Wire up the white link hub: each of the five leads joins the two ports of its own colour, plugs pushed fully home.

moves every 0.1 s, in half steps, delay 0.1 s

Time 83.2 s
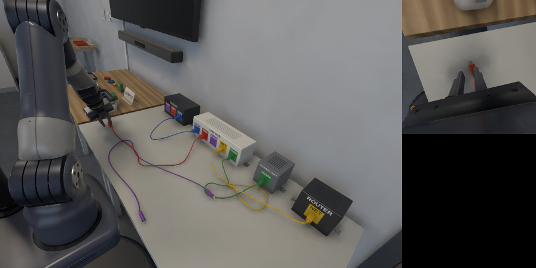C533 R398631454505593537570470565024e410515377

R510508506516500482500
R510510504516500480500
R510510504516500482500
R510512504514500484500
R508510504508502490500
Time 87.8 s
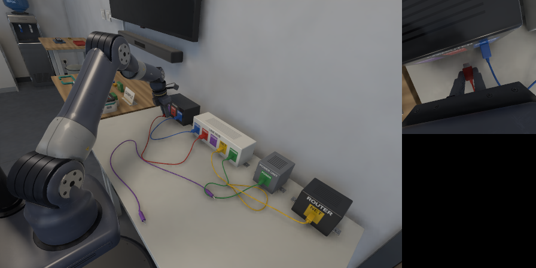C533 R467626479519597516565500424021e439532396

R502498506
R504500516
R504502520
R504502518
R508500514
R510498510
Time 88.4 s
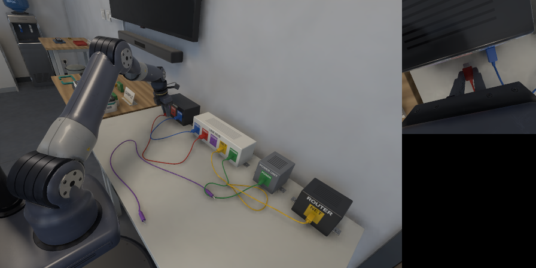C533 R468627484519597516565500424021e440536399

R510498506
R508498504
R508498504
R508498506
R510498506
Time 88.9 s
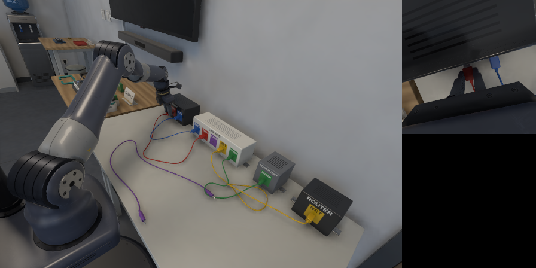C533 R470627486519597516565500424021e441539401

R512498508502500498500
R514498510504500496500
R514498512
R518498514506500496500
R520498516
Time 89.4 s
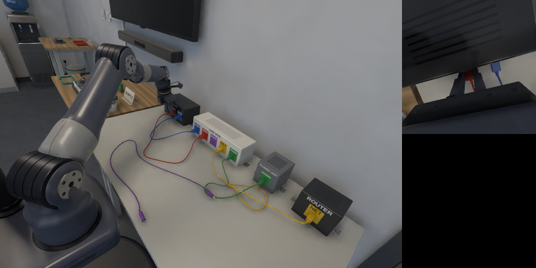C533 R472627487519597515565499424021e442541402

R520496516506500496500
R524496520
R524498520508500494500
hold
hold
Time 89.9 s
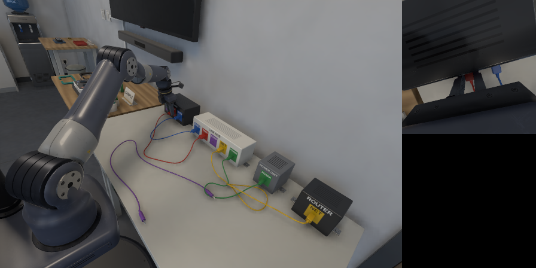C533 R472627488519597514565499424021e442542403

R512498508504500496500
R502498500500500500513
R502498500
R502498500
hold
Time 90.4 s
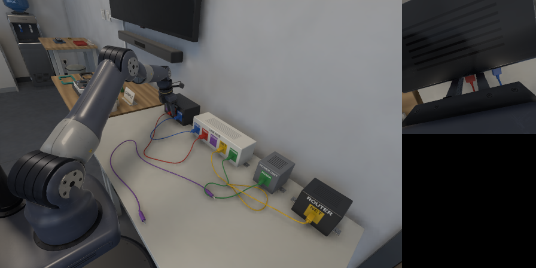C533 R473627489519597514564499424034e442542403

R498494496
R492480490
R482464482
R465458467
R455458449500504500490
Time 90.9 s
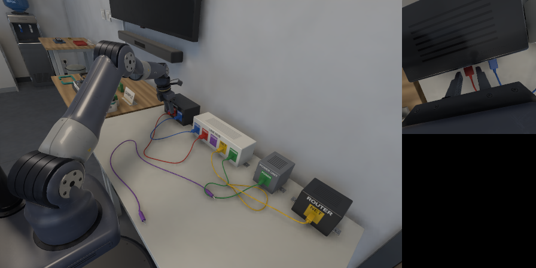C533 R470622486519597515564499424034e441538400

R478468422500514500500
R512482398498526502500
R538492387498536504500
R548496387500538502500
R554498385500540502500
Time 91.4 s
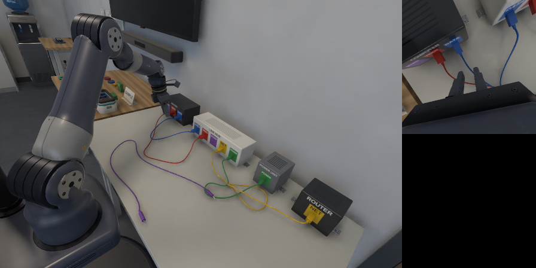C533 R471617461521597510546499411024e438522385

R554498387498540502500
R552496389498540502500
R552496387500538502500
R552498387500538502500
R552498387498540502500
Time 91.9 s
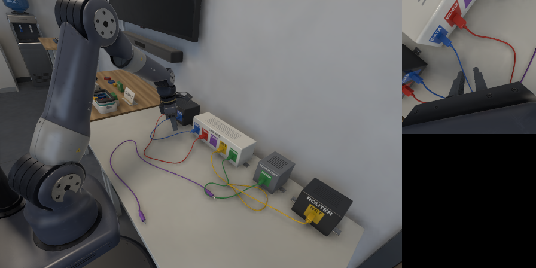C533 R486616431521598502511500401024e442511369

R552496389498538502500
R552496387500538502500
R552498387500540502500
R550498391500540502500
R552498387500540502500
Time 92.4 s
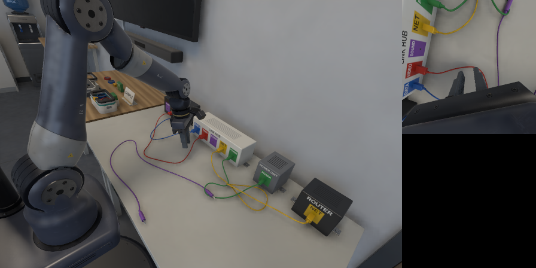C533 R500616400518598495473500404024e446506355

R552498389500538500500
R548504397500534500500
R542512411500530500500
R529530439500522500500
R519546462500514500500
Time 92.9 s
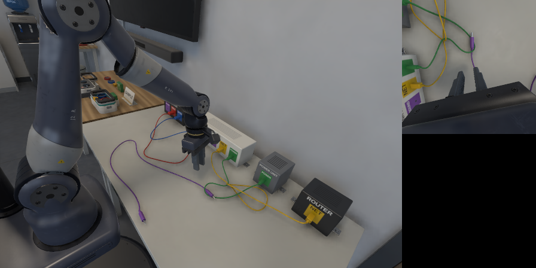C533 R512618373514599491444500417024e450505345

R508544482
R502530494
R500516498
hold
hold
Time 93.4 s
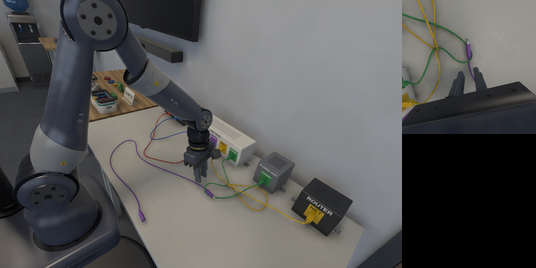C533 R514627370514599490441500420024e456507346

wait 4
R498500502
hold
hold
hold
R500512498500500500494
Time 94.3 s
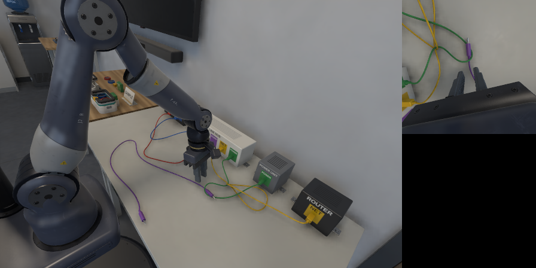C533 R514627370514599490441500420024e456508347

R500524498
R500530498
R498530498
R498526498
R500518498
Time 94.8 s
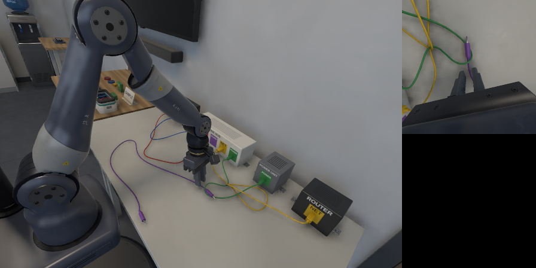C533 R514633370514599490441500420018e460510349

R500508500
hold
hold
R500500498500500500482
hold
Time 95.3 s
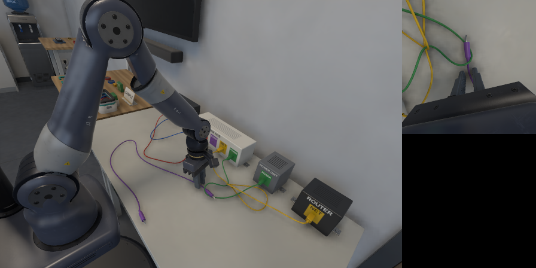C533 R514635370514599490441500420018e462511350

hold
hold
hold
hold
R500498502
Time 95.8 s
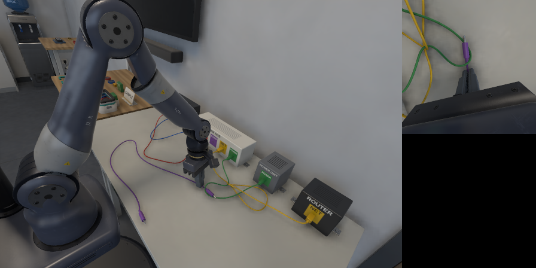C533 R514636370514599490441500420003e462511350

R504498512
R506498524
R499498530
R487498534
R477498534
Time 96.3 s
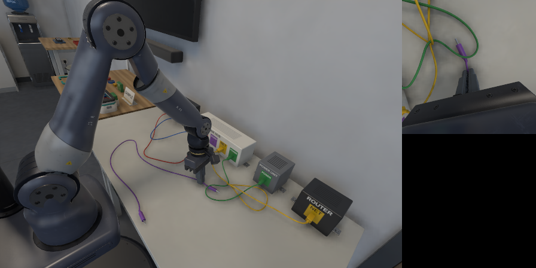C533 R515635375514598490441500420003e462512352

R471498531
R467500527
R465500527
R463500525
R464498521
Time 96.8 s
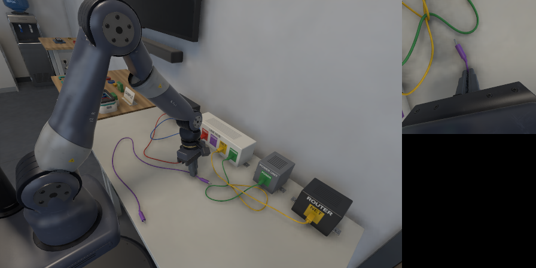C533 R507635383514598490441500420003e458511356

R472498517
R478500514
R488500506
hold
R500498500
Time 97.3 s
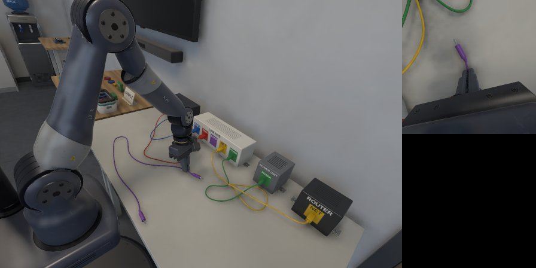C533 R500635387514598490441500419003e455510358

hold
hold
R500500498
hold
hold
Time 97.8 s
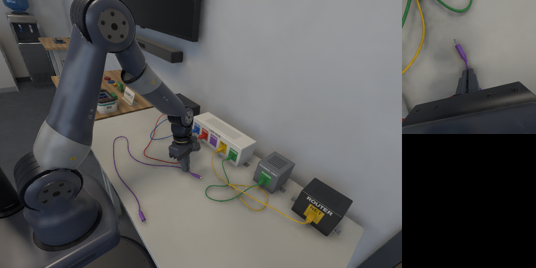C533 R500635388514598490441500420003e455510358

R500500498500500500519
hold
hold
R500498500
R500496500
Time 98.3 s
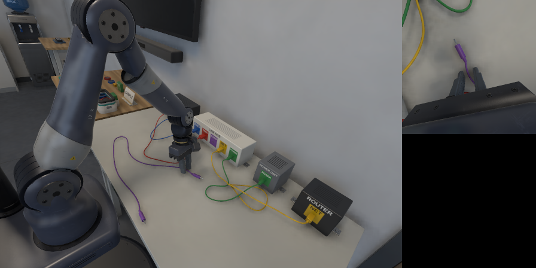C533 R500635387514598490441500420022e455511358

R498484500
R502470496500502500508
R516468484498504498500
R531474473496508496500
R537484467496510494500
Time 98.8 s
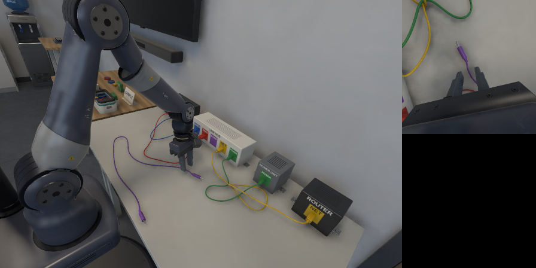C533 R502630386515598489439500420030e453509355

R537490469496508494500
R529494475496506496500
R518496482496506496500
R508498490
R502498496
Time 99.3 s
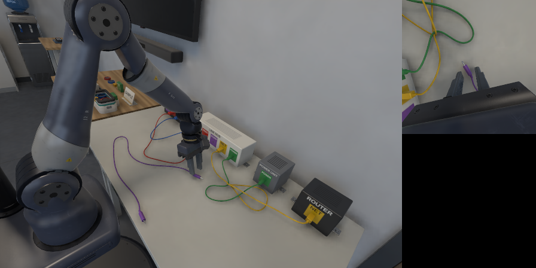C533 R510628379518597484434500425030e455509353

hold
hold
R500500500
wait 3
R500504502500490500492
R500510504500478500500
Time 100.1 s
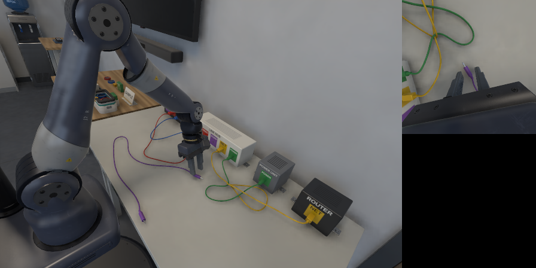C533 R510628379518597484434500425030e455509353

R498514506500472500500
R498516506500470500500
R500520506500478500500
R500524502500488500500
R498524500
